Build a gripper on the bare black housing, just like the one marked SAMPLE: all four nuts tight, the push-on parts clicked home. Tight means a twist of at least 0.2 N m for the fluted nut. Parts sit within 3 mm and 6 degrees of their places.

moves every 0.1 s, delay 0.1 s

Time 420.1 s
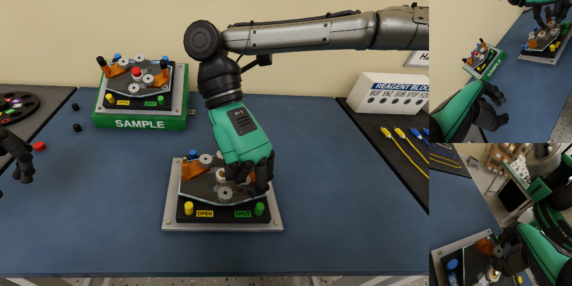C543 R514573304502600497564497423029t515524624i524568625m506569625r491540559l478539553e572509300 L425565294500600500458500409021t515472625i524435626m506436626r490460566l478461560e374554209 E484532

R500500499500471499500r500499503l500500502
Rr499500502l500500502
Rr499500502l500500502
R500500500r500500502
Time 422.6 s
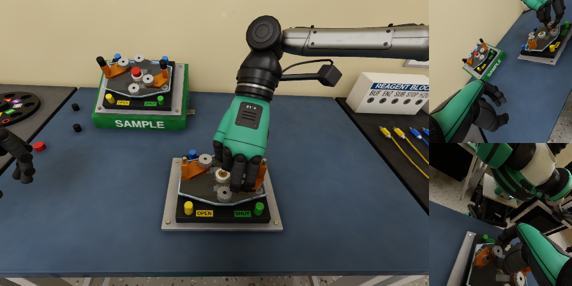C543 R514573304500600496471496404020t515529624i524564625m506564625r490542556l478541551e590512293 L425565294500600500458500409021t515472625i524435626m506436626r490460566l478461560e374554209 E484532

R500500500500490500500t500499500i500502500m500502500
R500500499500478500500t500498500i500502500m500502500
R500500499500459500500t500497500i500503500m500503500
R499500499500444500500i500502500e460495517
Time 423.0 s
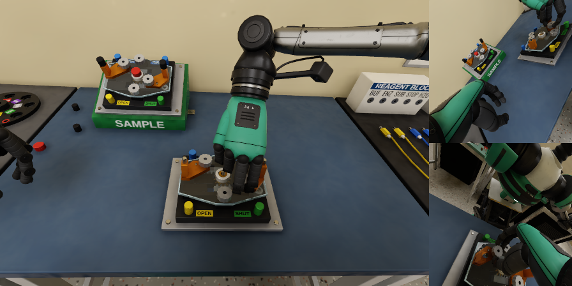C543 R514573304500600496487496401024t515527624i524567625m506566625r490541557l478540552e586512295 L425565294500600500458500409021t515472625i524435626m506436626r490460566l478461560e374554209 E484532

R499500500500438500500m500502500r500500502l501500501
R499499500500437500500r500501504e466494510
R499499499501437500500r500499504l501499505e471484503
R500499498501448499500i500501500m501501500r500499503e477481499
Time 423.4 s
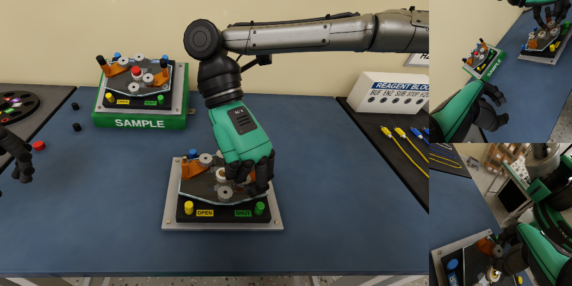C543 R514573304502600497564496423028t515525624i524569625m506568625r490541559l479540553e572510300 L425565294500600500458500409021t515472625i524435626m506436626r490460566l478461560e374554209 E484532

R500499499500471499500r500500502
Rr500500502l500500502
R500500501500499500500r500500502l500500502
Rr500500502
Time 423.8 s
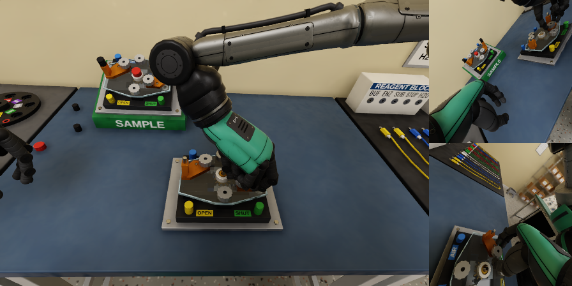C543 R514573304503600498592496461029t515525624i524569625m507569625r490540562l479539557e567506301 L425565294500600500458500409021t515472625i524435626m506436626r490460566l478461560e374555209 E484532

Rt500505500i500495500m500495500r500500503l500500502
R500499499500501500500
R500499499500505500500i500495500
R500500500500510500500t501507498i499497499m499496498
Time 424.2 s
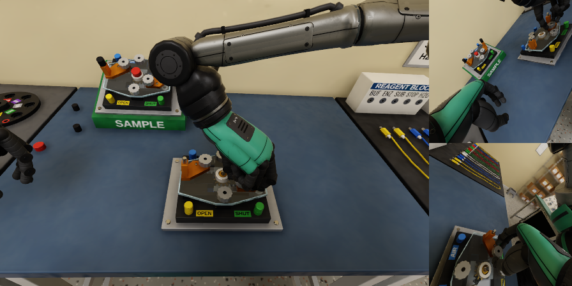C543 R514573304504600498592496461023t515528624i524566625m507566626r490540565l479539559e566506301 L425565294500600500458500409021t515472625i524435626m506436626r490460566l478461560e374554209 E484532

R501500500500523500500t502517495i499493498m499492497r500500497l501500497e504500499
R501500500500542500500t502522493i498490497m499490496
R501499500500556500500t502520493r500500497e522503495
R501500501500562500500t502519494m500490496r500500497l501500497
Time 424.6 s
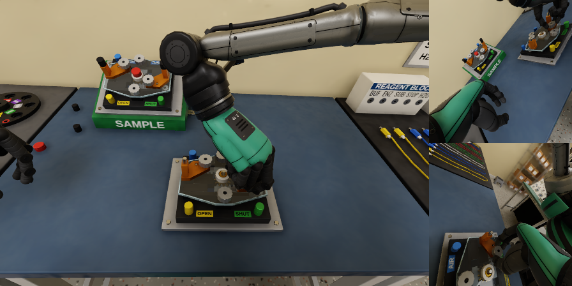C543 R514573304503600498574496433018t515531624i524565625m506564625r490540564l479539557e569507300 L425565294500600500458500409021t515472625i524435626m506436626r490460566l478461560e374555209 E484532

R501499500500563500500t502516495m500491497e539505487
R501499500500563500500t501514496i499492498m500492497r500500497
R501499499500552500500t501513496i499493498m500494498r500500497l500500498e542514483
R501499499500529501500t501511497i499494498l500500498
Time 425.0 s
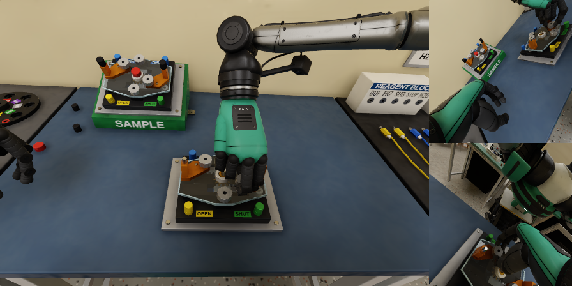C543 R514573304501600497496497400018t515530624i524564625m506564625r491540560l480539555e583509295 L425565294500600500458500409021t515472625i524435626m506436626r490460566l478461560e374554209 E484532

R500499500500509501500t501510497m500495498r499501498
Rt502509498i499496499l500501498
Rt502509498m500496499r499501499
Rr500501499
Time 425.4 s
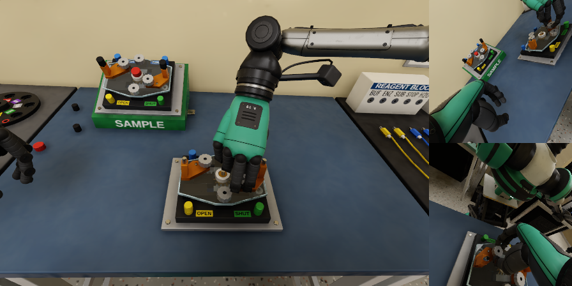C543 R514573304500600496471496404019t514530624i524564625m506564625r490540558l479540552e590512293 L425565294500600500458500409021t515472625i524435626m506436626r490460566l478461560e374554209 E484532

Rt501507498i500496499m500497499l500501500
R500500499500498500500t500503499i500498499m500498499
R500500499500496500500t500499500i500501500m500500499r500499501l500500501
R500500500500492500500t500499500m500501500l500499500
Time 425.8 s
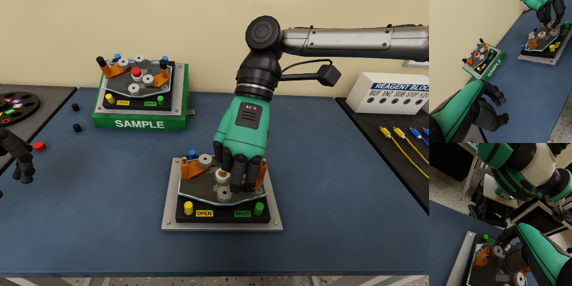C543 R514573304500600496472496404020t515529624i524564625m506564625r490541557l479541552e589512293 L425565294500600500458500409021t515472625i524435626m506436626r490460566l478461560e374554209 E484532

R500499500500487500500t500499500i500502500m500502500
R500500500500471500500t500498500i500502500m500503500
R500500499500452500500t500497500i500503500m500503500e465495516
R499500500500440500500i500502500
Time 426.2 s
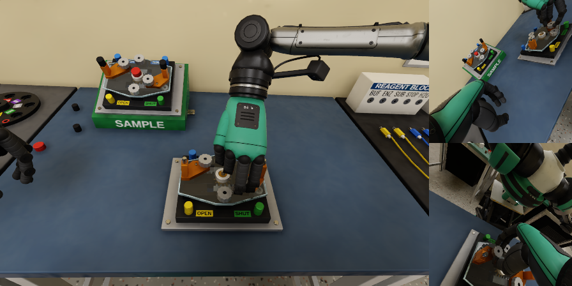C543 R514573304500600496493496400024t515527624i524567625m506567625r490540558l478540552e585512296 L425565294500600500458500409021t515472625i524435626m506436626r490460566l478461560e374554209 E484532

R499499499500437500500t500498500r500500502l501500502e461492512
R499500499500437500500m500501500r500500504l501499505
R500499499501438500500r500499504e472482501
R500499499501457499500i500501500r500500502
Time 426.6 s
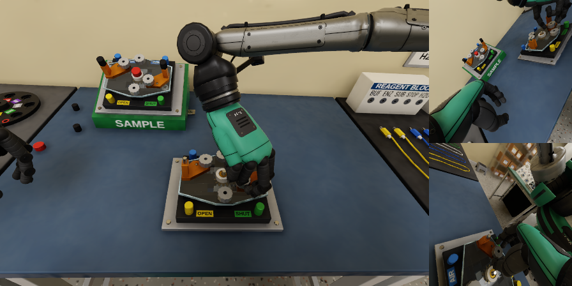C543 R514573304502600497571497430029t514525624i524569625m506569625r490540560l479539554e571510301 L425565294500600500458500409021t515472625i524435626m506436626r490460566l478461560e374554209 E484532

R500499499501480499500r500500502l500500502
Rr500500502l500500502
Rr500500502
Rt501501500i500499500m500499500r500501503l500500502
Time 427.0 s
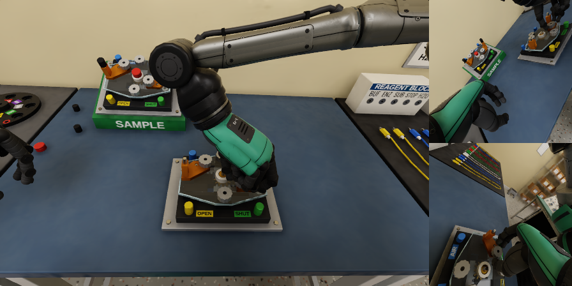C543 R514573304503600499593497462030t514525624i524570625m506569625r490540563l479539558e567506301 L425565294500600500458500409021t515472625i524435626m506436626r490460566l478461560e374555209 E484532

R500499500500501500500t501505500i500496500m500495500
R500499500500502500500e499497499
R500499500500505500500t500504500i500496500e498497499
R500500500500508500500t500506499m500498499r500500499
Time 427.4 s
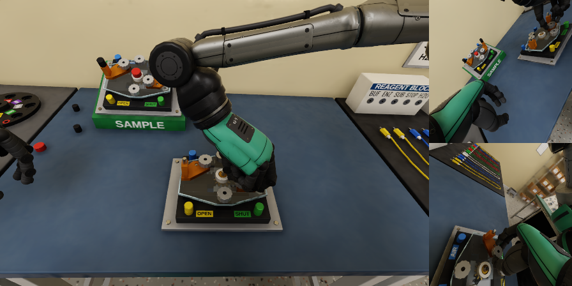C543 R514573304503600499592496461023t515527624i524566625m506566625r490541566l479539560e566506301 L425565294500600500458500409021t515472625i524435626m506436626r490460566l478461560e374555209 E484532

R501500500500525500500t502516495i499494498m500493497r500500497l501500498
R501500500500546500500t503523492i498490497m500490495e516505498
R501500501500560500500t503521493i498491497r500500497l501500497
R501499501500563500500t503522493i498488497m500488496r500500497l501500497e532504491
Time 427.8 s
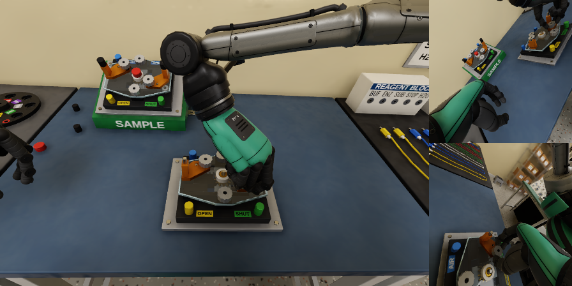C543 R514573304503600498573497432019t514530624i524565625m506564625r490541564l479539558e569506300 L425565294500600500458500409021t515472625i524435626m506436626r490460566l478461560e374555209 E484532

R502499500499564500500t503521493m500489497
R501499499500562500500t503520494i499490497m500490497r500500497l500500498
R501499499500544501500t503517495i499492498m499492497l500500498
R500499499500520501500t503513496i499494498m499494497r499500497l500500498
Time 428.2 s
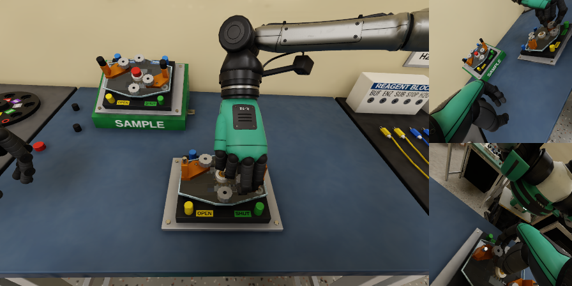C543 R514573304502600497494497400018t514530624i524564625m506564625r491540561l479539555e584509295 L425565294500600500458500409021t515472625i524435626m506436626r490460566l478461560e374554209 E484532

Rt503510497i499496498m500495498l500501498
Rt503508498i499497499m500497499r500501498
Rt503508498r500501498l500501499
Rt503510497i499495499m500496498l500501499
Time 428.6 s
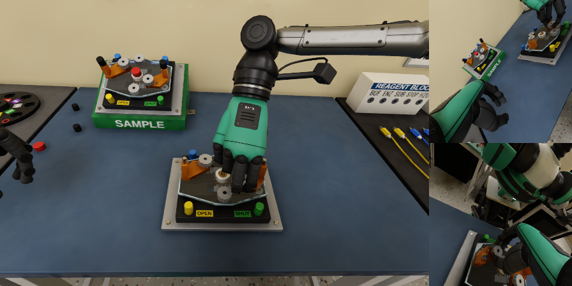C543 R514573304500600497477497403019t515529624i524565625m506564625r490540558l479540553e588510293 L425565294500600500458500409021t515472625i524435626m506436626r490460566l478461560e374554209 E484532

Rt502511497m500495498r500501499
R501500499t502512497i499493498m500494498l500501499
Rt502513496i498493498r500502499l500501499
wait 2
R500499499500495500500t502508498i500496499m500496499
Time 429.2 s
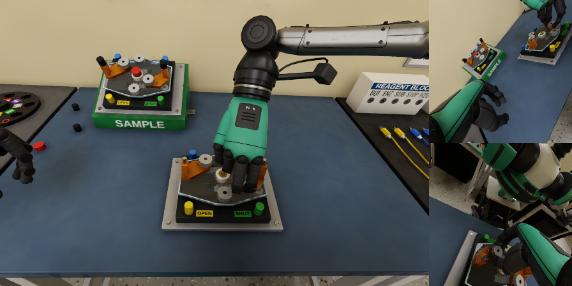C543 R514573304500600497477497403019t515530624i524565625m506564625r490543556l478542551e588511293 L425565294500600500458500409021t515472625i524435626m506436626r490460566l478461560e374554209 E484532

R500499499500487500500t500501500i500499500m500499500r500499500
R499500500500468500500t500499500i500501500m500501500
R499500500500450500500t500499500i500501500m500502500e464498517
R499500500500440500500t500498500i500502500m500502500e460494515
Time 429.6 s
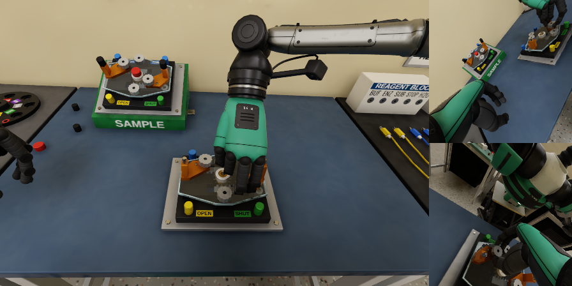C543 R514573304501600497498497400021t515528624i524566625m506564625r490542556l478542551e584511296 L425565294500600500458500409021t515472625i524435626m506436626r490460566l478461560e374554209 E484532

R500499499500437500500t500498500i500503500m500503500
R500500499500437499500e470493507
R499499499500441499500i500501500r500500501l500500501e477482500
R499499499501462499500t500499500m500502500r500500503l500499504
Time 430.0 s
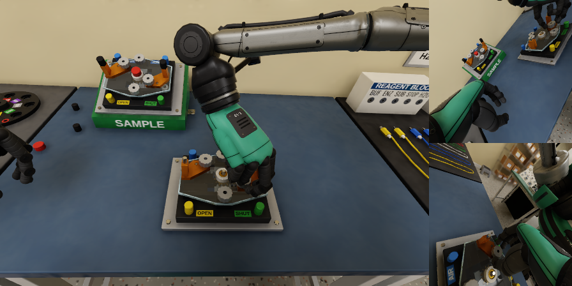C543 R514573304502600497575496434027t515526624i524569625m506567625r490542556l478542551e570509301 L425565294500600500458500409021t515472625i524435626m506436626r490460566l478461560e374554209 E484532

R500500499501484499500t500499500r500499504l500499503
R500499500500497500500r500498507l501498505
Rt500499500i500501500l500500503
Rm501500500r500499504l500500503
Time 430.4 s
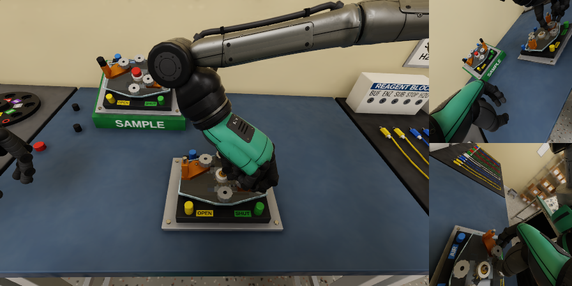C543 R514573304504600499593496463028t515525624i524569625m506569625r490541561l478540555e566505300 L425565294500600500458500409021t515472625i524435626m506436626r490460566l478461560e374555209 E484532

Rt500502500i500498500m501497500r500500503l501499503
R500500500500501500500t500504500i500495500m500495500l501499503
R501500500500503500500
R501500500500505500500t500503499i500499499m500498499
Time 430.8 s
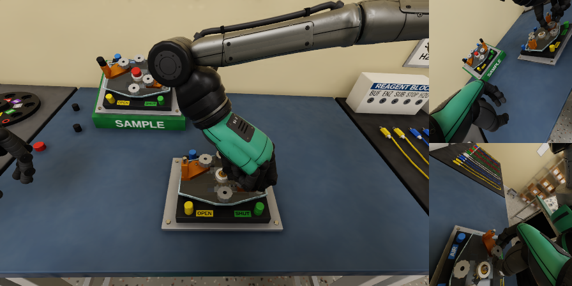C543 R514573304504600498592496462023t515527624i524566625m506566625r491540566l479539559e566505300 L425565294500600500458500409021t515472625i524435626m506436626r490460566l478461560e374554209 E484532

R500500500500511500500t501514496i499494498m500494497r500501498l500500498e501498499
R500500500500530500500t503524492i498489497m500490496r500500497
R501500501500549500500t504530488i498485496m499486494l501500497e515502497
R502500501500560500500t505529488i498485495r499500497l501501497
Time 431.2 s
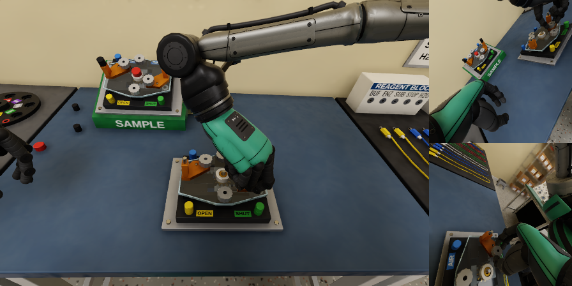C543 R514573304503600498578496437018t514531623i524565625m506563624r491540564l479539558e567505300 L425565294500600500458500409021t515472625i524435626m506436626r490460566l478461560e374554209 E484532

R502499500500563500500t505528489i498485495r500500497e534506491
R502499499500564500500t506524491i497487496m500489496r500500497l500500498
R502499500500560500500t506520493i498490497m500492497r500500497l500500498
R501499499500539500500t505516495i498492498m500494498l500500498
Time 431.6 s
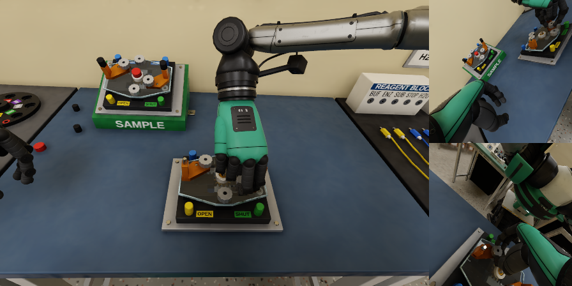C543 R514573304502600497501497400017t513531623i524564625m505562624r490540560l479540555e580508297 L425565294500600500458500409021t515472625i524435626m506436626r490460566l478461560e374555209 E484532

R501500499499516501500t505513496i499493498m501495498r500501497l500501498
Rt504510498i498494499m501496499l500501498
R501500499500500500500t504508498i499495498m501497499
Rt503508498r499501499l500501499
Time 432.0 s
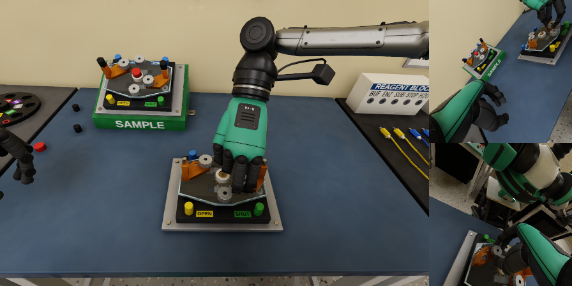C543 R514573304500600496478496403019t514530624i524565625m506563625r490541557l479541552e588510293 L425565294500600500458500409021t515472625i524435626m506436626r490460566l478461560e374555209 E484532

R501500499500500500500t503507498m500498499l500501499
Rt502505499i499496499r500501499
R501500499500498500500t501502500i500499500m500499500r501500500
R501500499500493500500t500499500i500501500m500501500l500499501
R501500500500472500500i500502500r500499501
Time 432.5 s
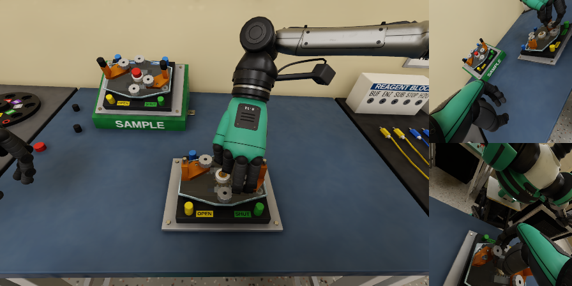C543 R514573304500600496478497402020t514529624i524565625m506563625r490542556l478542551e588510293 L425565294500600500458500409021t515472625i524435626m506436626r490460566l478461560e374555209 E484532

R501500500500451500500t500499500i500502500m500502500
R499500500500440500500t500498500i500503500m500502500e459497517
R498500499500437500500t500498500i500502500m500503500e462493512
R499499499500436500500i500501500
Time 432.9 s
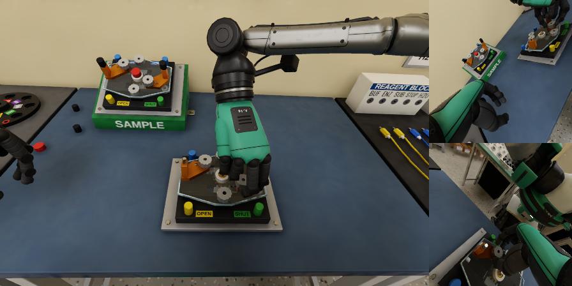C543 R514573304501600497534496406025t514527624i524568625m506566625r490541557l478541552e577510299 L425565294500600500458500409021t515472625i524435626m506436626r490460566l478461560e374555209 E484532

R500499499500440500500m500502500r500500503l500500502e476490503
R500499499501461499500t501499500r500499503l500500503
R500499500501484499500m500501500l500500503
Rr499501504l500500503
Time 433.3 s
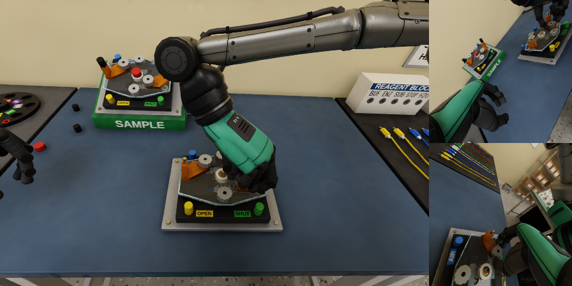C543 R514573304503600498590496456028t514525624i524569625m506568625r491540560l478541554e567507301 L425565294500600500458500409021t515472625i524435626m506436626r490460566l478461560e374555209 E484532

Rr499501504l501498504
Rr500500504
Rr500500502l501499503
R500500499500501500500t500504500i500496500m500496500r500500502
